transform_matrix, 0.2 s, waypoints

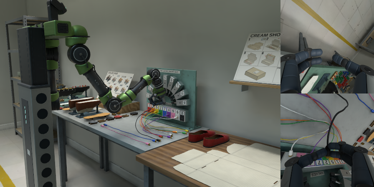R 602 -331 173, 6 39 -92, -52 80 31, 3, tips 0 -9 126, 12 11 131, -12 12 131. L 142 702 141, -13 45 -88, -45 76 46, 23, tips 0 20 130, 12 -19 130, -12 -19 130. Base. Camera -634 -1623 564, 64 75 -17, 76 -65 -1
right matrix: -0.854 -0.516 0.059 0.602 -0.456 0.799 0.391 -0.331 -0.249 0.307 -0.918 0.173; gripper: 0.003; thumb: 0.000 -0.009 0.126; index: 0.012 0.011 0.131; middle: -0.012 0.012 0.131
left matrix: -0.882 -0.452 -0.134 0.142 -0.461 0.764 0.452 0.702 -0.102 0.460 -0.882 0.141; gripper: 0.023; thumb: 0.000 0.020 0.130; index: 0.012 -0.019 0.130; middle: -0.012 -0.019 0.130
base: 0.000 0.000 0.000

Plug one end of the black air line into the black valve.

right matrix: -0.937 -0.330 0.114 0.635 -0.267 0.888 0.375 -0.394 -0.224 0.321 -0.920 0.149; gripper: 0.000; thumb: 0.000 0.013 0.107; index: 0.012 -0.010 0.115; middle: -0.012 -0.011 0.115
left matrix: -0.882 -0.452 -0.135 0.142 -0.461 0.764 0.451 0.702 -0.101 0.460 -0.882 0.141; thumb: 0.000 0.021 0.130; index: 0.012 -0.020 0.130; middle: -0.012 -0.020 0.130
